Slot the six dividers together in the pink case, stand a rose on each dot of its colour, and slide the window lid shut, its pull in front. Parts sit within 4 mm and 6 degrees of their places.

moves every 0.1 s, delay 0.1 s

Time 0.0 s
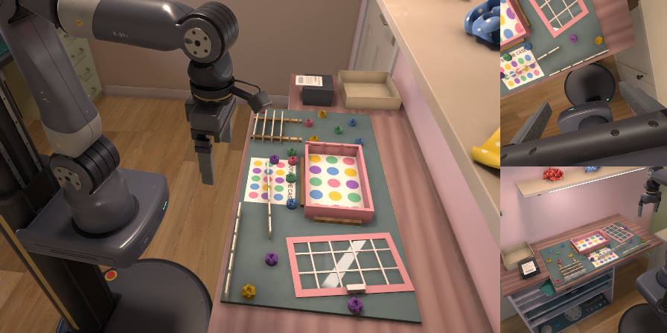C541 R485608376499600500480500402110e406539403

hold
B501504501
B505513503
B509525506
B513537509
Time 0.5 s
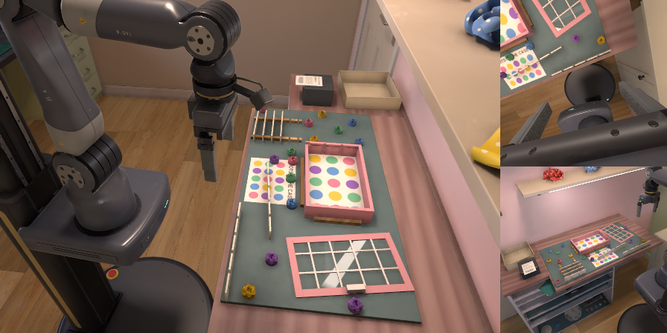C541 R488608381499600500481500402110e409539408

R501500502 B516547512
B519554513
B520558514
B520559514
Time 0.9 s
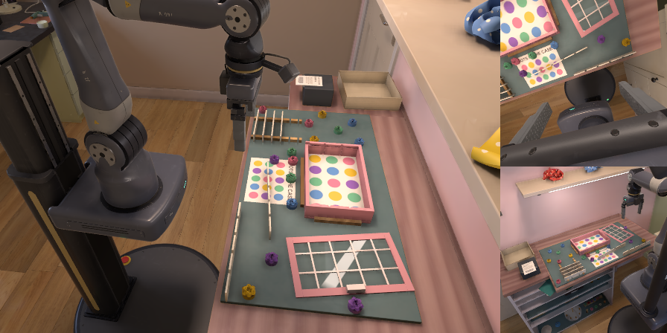C541 R501608406499600500485500401110e421539429

B520558515
B519552513
B516545511
B512535509
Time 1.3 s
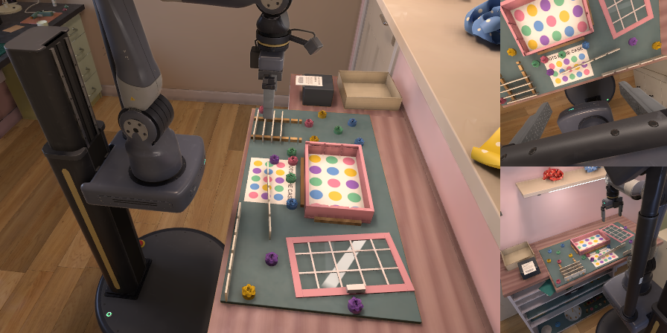C541 R513608431499600500489500401110e432539451

B508524506
B504511503
hold
hold
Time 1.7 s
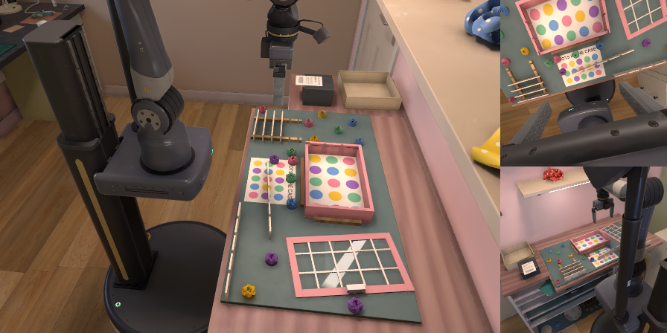C541 R516608438499600500490500401110e435539457

hold
hold
hold
hold
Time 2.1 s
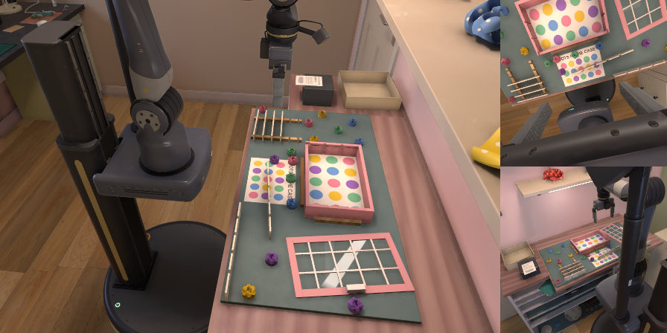C541 R516608438499600500490500401110e435539457

R499500495500511500460
R498500489500524500460
R497500485500534500460
R497500483500539500460
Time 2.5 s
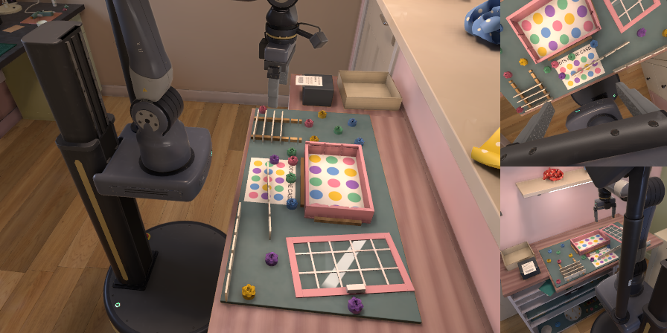C541 R515608435499600500460500408092e435539457

R496503482500542500460
R496508482500542500460
R497519483500540500460
R497530483500539499460
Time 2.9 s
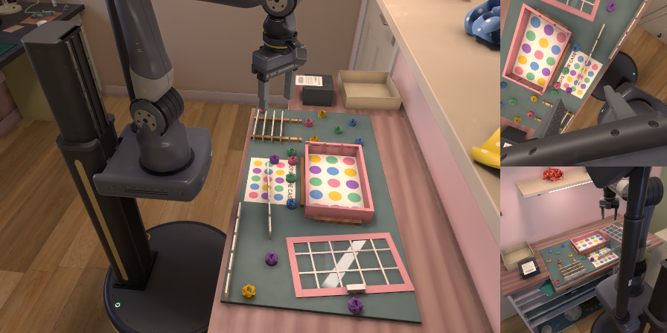C541 R514612427499600501414500448056e437539457

R497538486500531499460
R498543489500524500500
R499545492500518500500
R499545495499513500500
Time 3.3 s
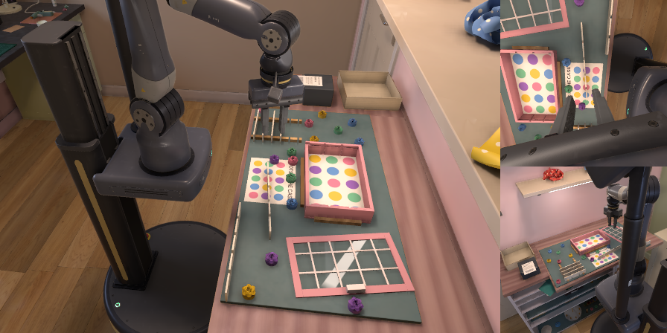C541 R513630422500600501401500485020e442539454

R498546496499510500500
R499545497500508500500
R499545497500506500500
R499545498500504499500
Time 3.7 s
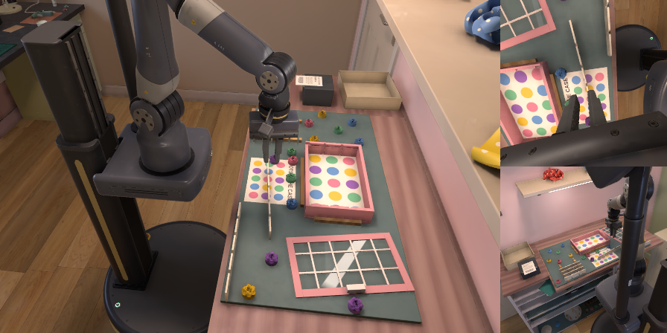C541 R513650421499600500400499498016e452540449

R499545499500502499500
R500542499500502500500
R500534499
R500524499
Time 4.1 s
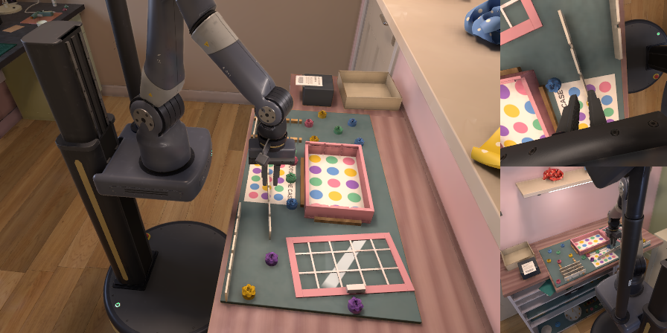C541 R512668420499600501400499501016e465544443

R499512500
hold
hold
hold
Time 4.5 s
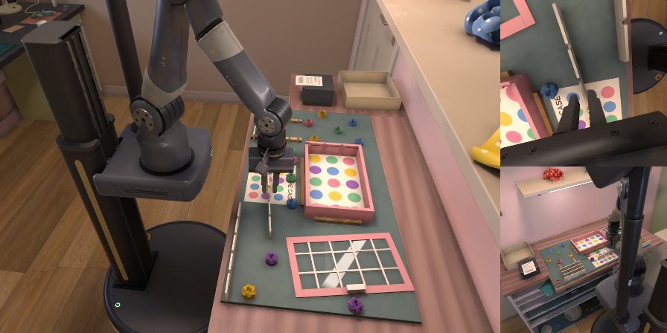C541 R512671420500600500400500501016e467545442

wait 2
R499506500
R499513501500500501500
R499516501
R500513500
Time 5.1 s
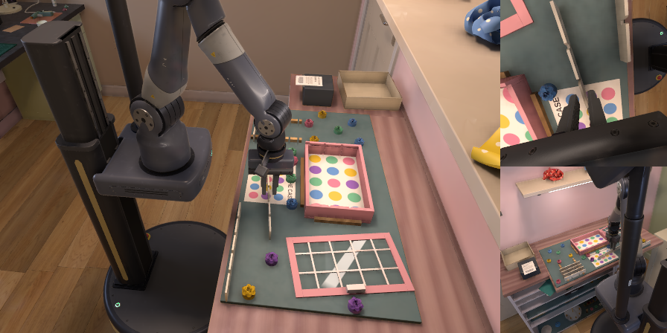C541 R512675421499600500400499501016e471547440

R499508500
hold
hold
hold
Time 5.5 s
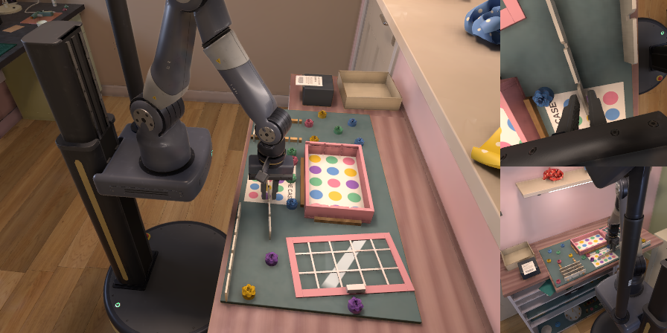C541 R512678421499600500400499501016e473547440

hold
R500499499500500500494
hold
R500500500
R499500500500500500497
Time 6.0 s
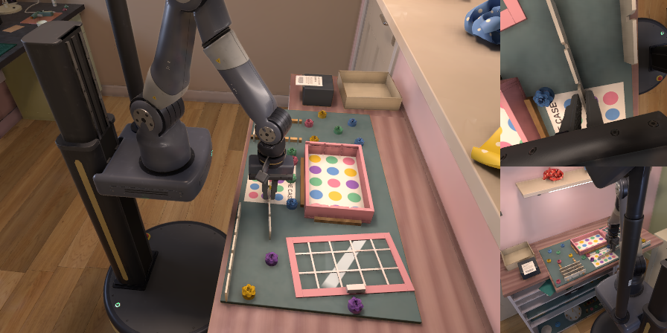C541 R512678421499600500400499501010e472547440

R499500500
R499500500500500500497
R500500500
hold
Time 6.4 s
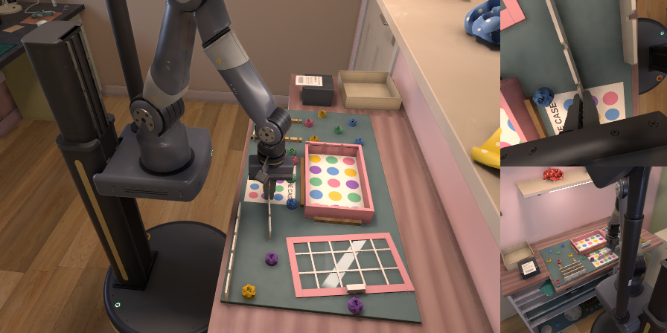C541 R512678421498600500400498501003e472547440

R500498500
R500492500
R500483500500500499504
R501473500
R506467502500501500500
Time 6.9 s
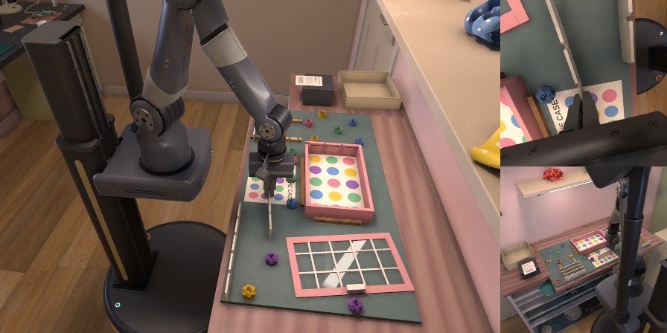C541 R512673421499600500400499501003e467545442

R520473506
R534483511501502501500
R544492514501502500500
R546498515501502500500
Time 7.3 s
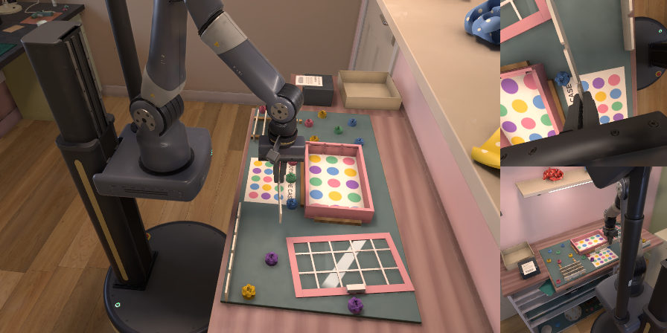C541 R523663424498600501400498503003e469545445

R548500515501503500500
R549500515501503499500
R549500515500502499500
R547500515500502499500
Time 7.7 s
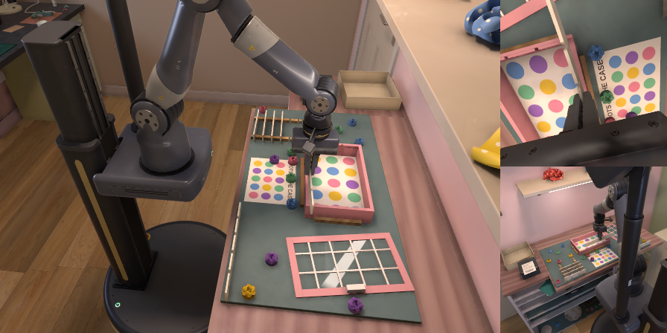C541 R544663430498600502400498507003e483552445

R544501514501503499500
R539501512
R530503509500501500500
R519504506500501500500
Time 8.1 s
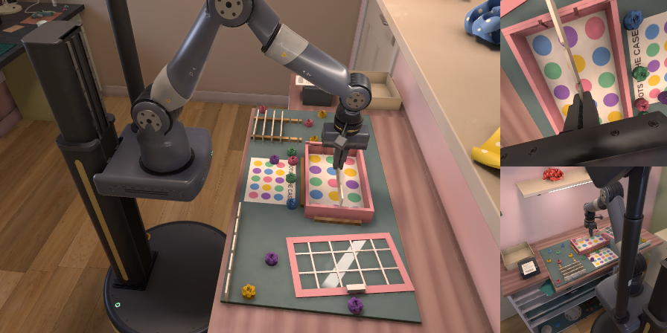C541 R563663436499600502401498510003e495559447

R508502503
R501500500
hold
hold
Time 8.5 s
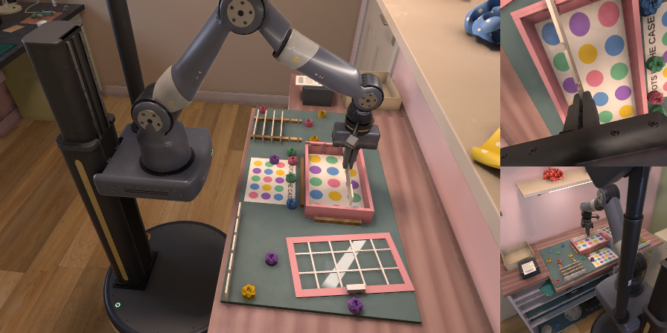C541 R566664437498600502401498511003e496561447

hold
hold
R498498499
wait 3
R500501499
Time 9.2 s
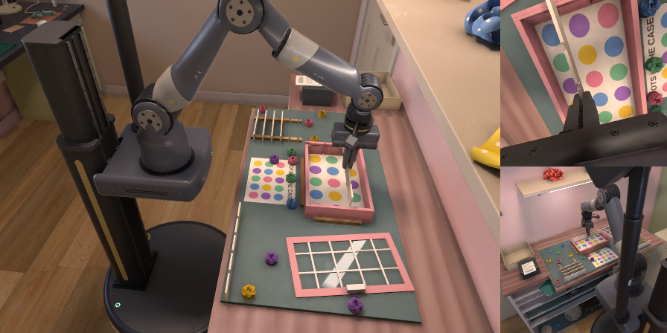C541 R566664437498600502401498511003e496561447

R500502499
R500502499
R499502499
hold
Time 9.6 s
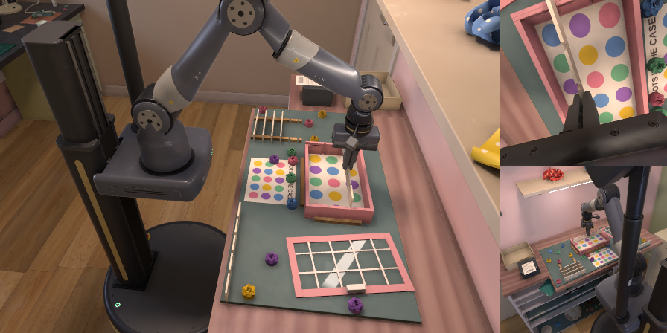C541 R566665436499600502401498511003e497561447

R497501500
R498501500
R498501499
R499501499
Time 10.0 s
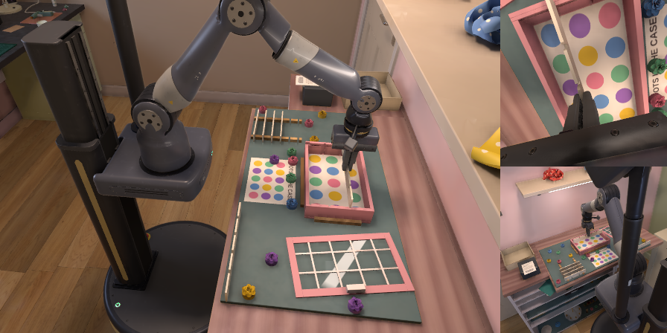C541 R566666436499600502401498511003e497561446

R499501499
R500502499
R501501499
R500501500
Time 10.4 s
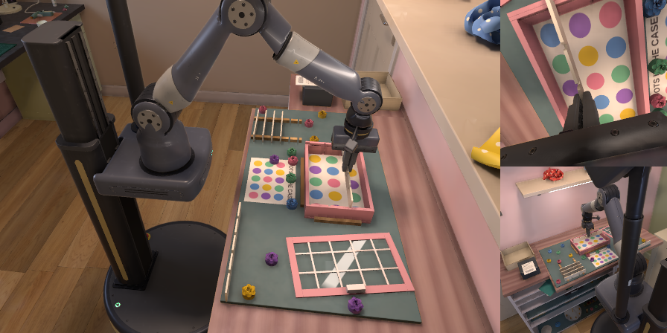C541 R566667436498600503401498511003e497562446

R499502500
R498502500
R498502500
R499504500
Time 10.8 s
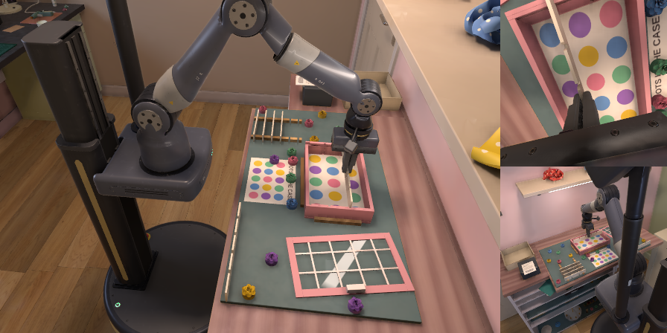C541 R566668436498600502401498511003e498562446

R499506500
hold
hold
hold
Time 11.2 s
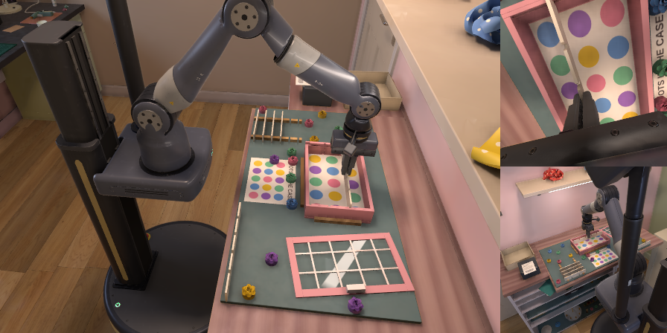C541 R566670436498600502401498511003e498563446

R499506500
R499513500499500499500
R499516500
R499514500499500499500
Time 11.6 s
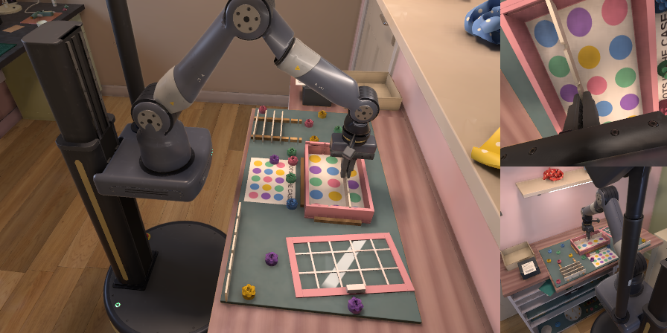C541 R566674437499600501401499511003e500564446

R499508499
R499502500499500500500
hold
hold
R499500499500500500513
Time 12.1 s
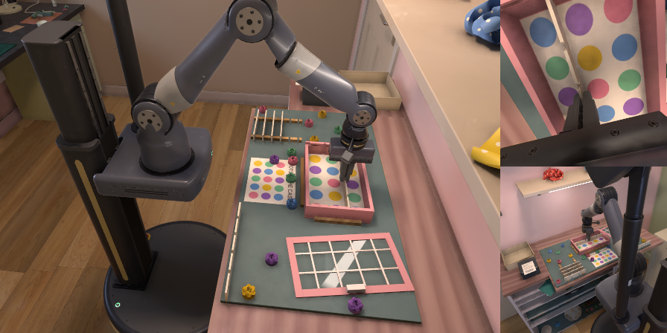C541 R566676437499600500401499511003e501565446

hold
hold
hold
R499498500
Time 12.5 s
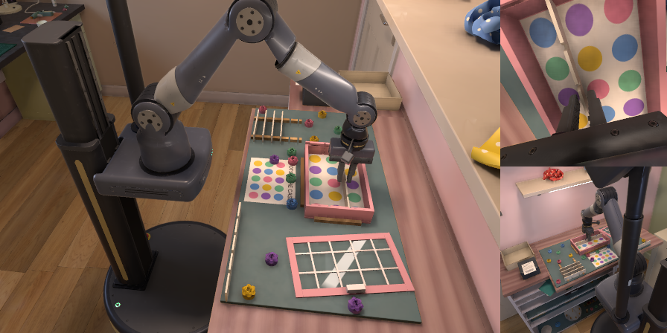C541 R566676436499600501401499511016e501565446

R499491500
R498482499
R495477496
R489479492
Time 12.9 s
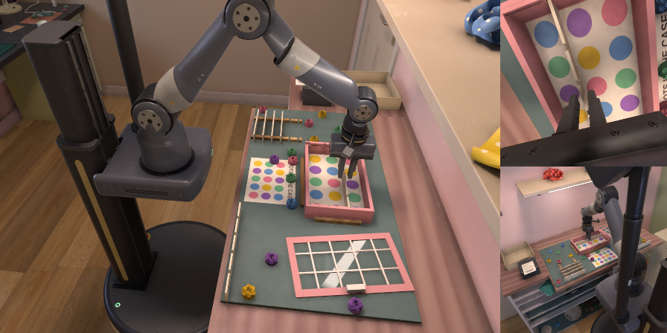C541 R565670436500600500401500511016e498562446

R476485483
R465492474
R459497469
R458499468
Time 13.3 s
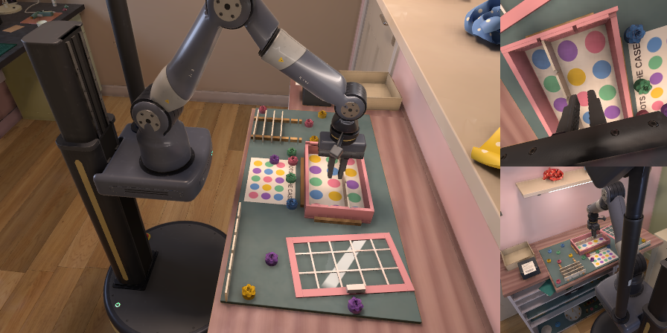C541 R552666426500600501401500511016e488555443

R456499468
R457499468
R457500468
R456500468
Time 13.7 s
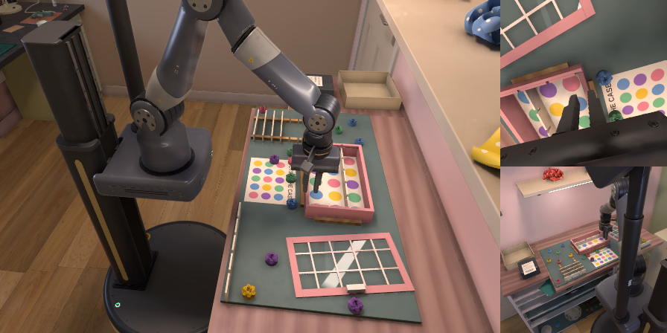C541 R534666413500600501401500511016e478550438

R457499468
R457499468499499501500
R457500468
R457500468
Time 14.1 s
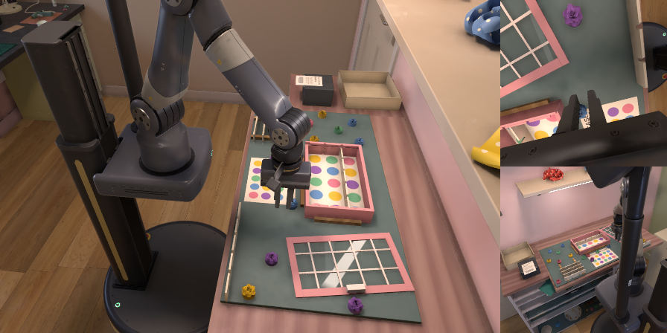C541 R515666399500600501400500510016e468547434

R457500467
R458500468500500500500
R460502470
R464505473
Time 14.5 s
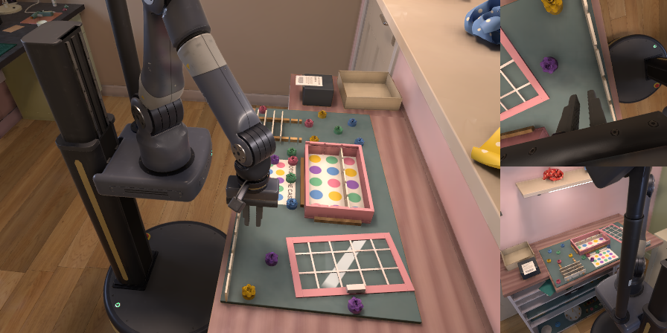C541 R497667386500600501400500510016e460546429

R475510482
R487512490
R495508496
hold
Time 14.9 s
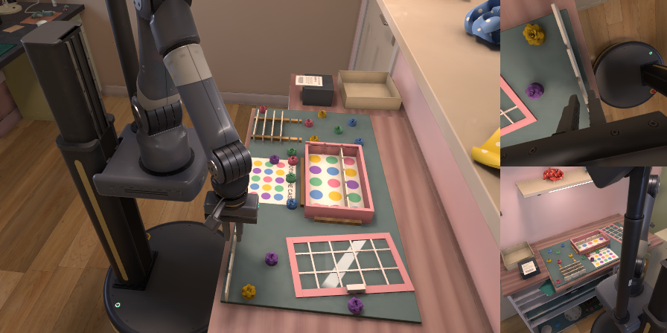C541 R490671380500600501400500510016e459547424

hold
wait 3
R501500500
hold
R501500501
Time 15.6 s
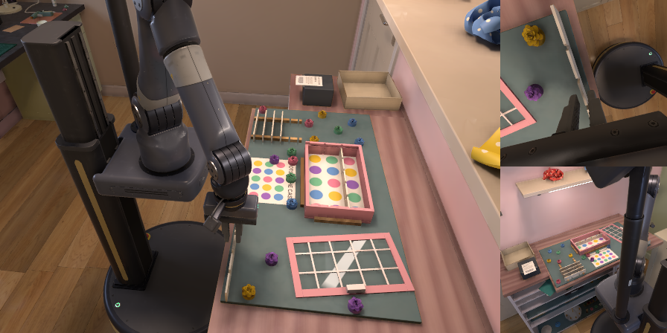C541 R490671380500600501400500510016e460547424

hold
hold
R500507500
R500514500
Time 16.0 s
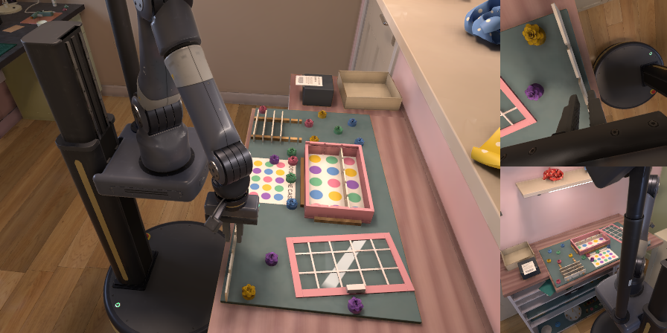C541 R490671380500600501400500510016e460548424

R500516500
R500513500
R499508500
hold
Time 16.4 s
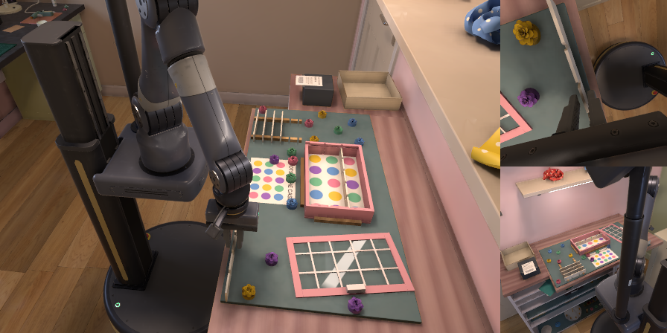C541 R490677380500600501400500510016e463550420

hold
hold
R500500501500499500494
hold
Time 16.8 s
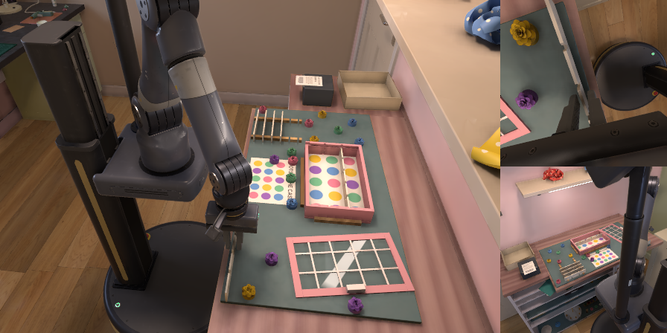C541 R490678380500600501400500509011e463550420

R500500500500500500497
hold
R500499500500500500497
hold
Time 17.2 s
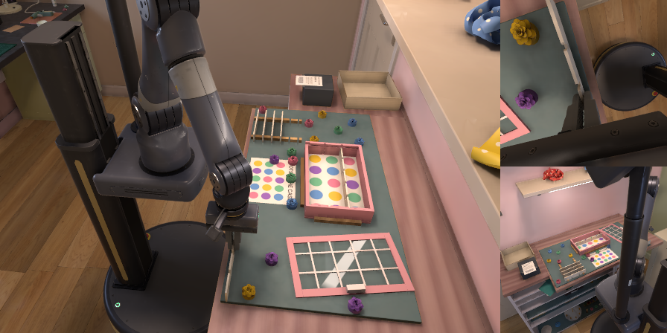C541 R490678380500600501400500509003e463550420

hold
hold
R499495500
R499486500500500500504
R501476502
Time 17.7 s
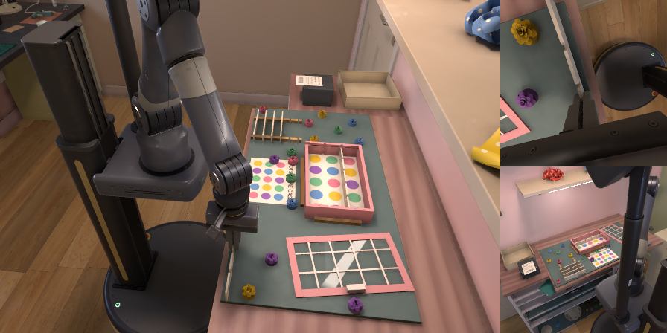C541 R490676380500600501400499509003e461549422

R504467504
R513469512
R525479524
R534490532501501500500
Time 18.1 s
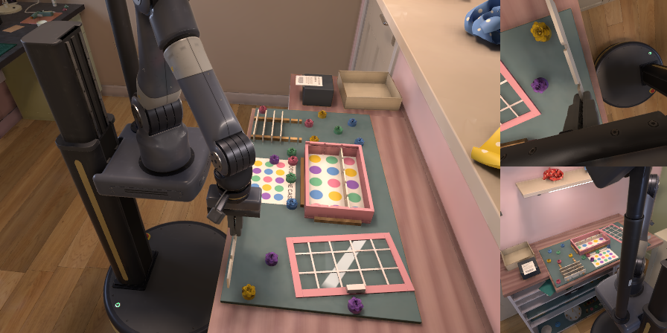C541 R494664384500600501400499509003e459545431

R538497536
R540499537
R540500538
R540500538
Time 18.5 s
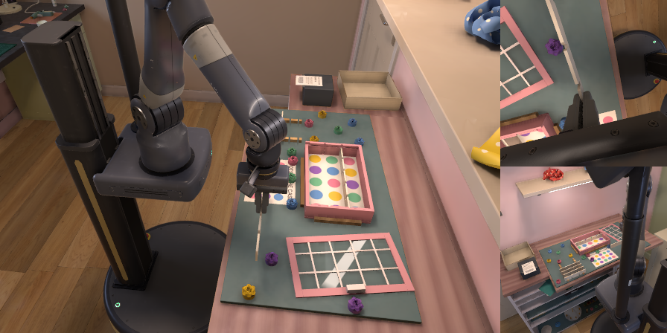C541 R511662399499600501401499510003e465545437

R540500537501500500500
R541500538
R539500537501500499500
R540500538
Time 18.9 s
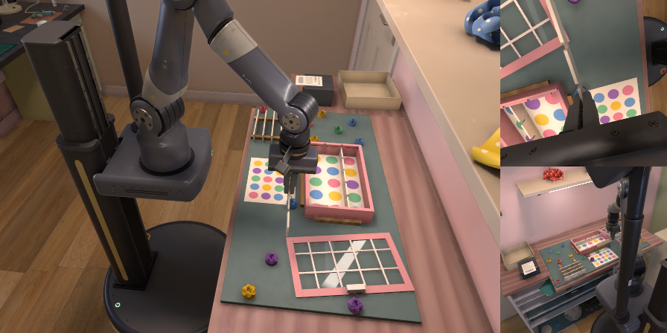C541 R528662415499600501401498510003e473547441

R540500537
R538501536501501500500
R536501534
R530502528501500499500
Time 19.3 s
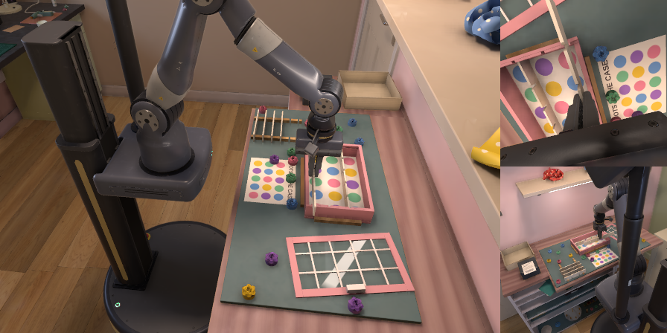C541 R545663431498600502401498511003e483552446

R520504519
R511503510
R504501504
hold
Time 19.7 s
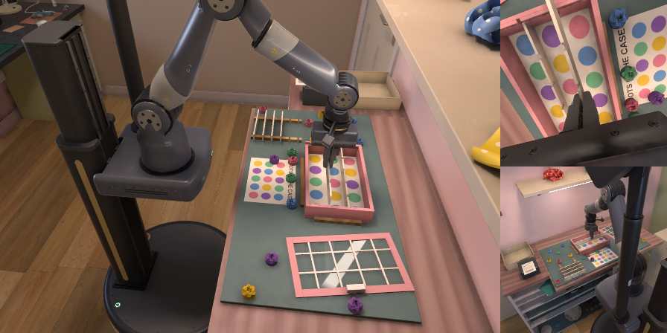C541 R554664438499600503401499511003e488554448

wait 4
R499499499
hold
hold
hold
R499501499
